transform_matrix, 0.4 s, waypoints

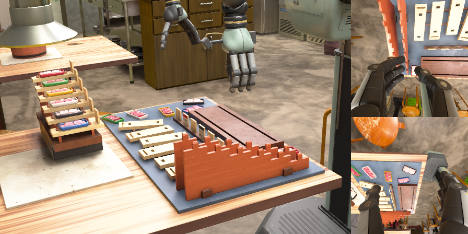R 443 -386 235, -5 26 -96, -98 -22 0, 126, tips 0 -75 145, 23 74 147, 0 74 147, -23 74 147. L 496 276 254, 1 10 -100, 0 -100 -10, 21, tips 0 20 145, 23 -18 147, 0 -18 147, -23 -18 147. Base. Camera 985 1360 616, -26 -90 -35, -95 30 -5
right matrix: 0.209 -0.977 -0.052 0.443 -0.941 -0.215 0.259 -0.386 -0.264 -0.005 -0.964 0.235; gripper: 0.126; thumb: 0.000 -0.075 0.145; index: 0.023 0.074 0.147; middle: 0.000 0.074 0.147; ring: -0.023 0.074 0.147
left matrix: 1.000 0.000 0.006 0.496 -0.001 -0.995 0.096 0.276 0.006 -0.096 -0.995 0.254; gripper: 0.021; thumb: 0.000 0.020 0.145; index: 0.023 -0.018 0.147; middle: 0.000 -0.018 0.147; ring: -0.023 -0.018 0.147
base: 0.000 0.000 0.000

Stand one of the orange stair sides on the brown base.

right matrix: 0.208 -0.976 -0.058 0.450 -0.941 -0.216 0.259 -0.387 -0.266 0.001 -0.964 0.231
left matrix: 1.000 -0.001 0.001 0.502 -0.001 -0.995 0.096 0.275 0.000 -0.096 -0.995 0.251; index: 0.023 -0.019 0.147; middle: 0.000 -0.019 0.147; ring: -0.023 -0.019 0.147
base: 0.045 -0.013 0.105
